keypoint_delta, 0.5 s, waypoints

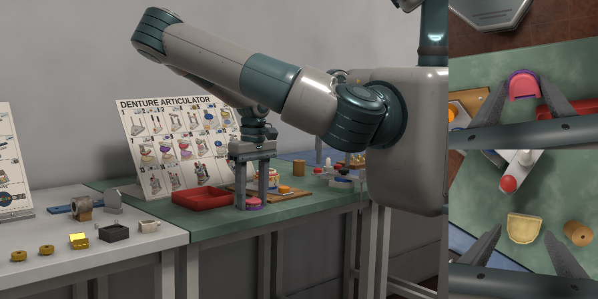R 353 343 1765, 0 100 0, -91 0 42, 82. L 74 387 1408, 0 100 0, -78 0 -62, 62. Base. Camera 1220, 0 17 99, 100 -1 0

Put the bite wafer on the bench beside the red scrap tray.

R500500500 L499496500485501488517500512 B500500500
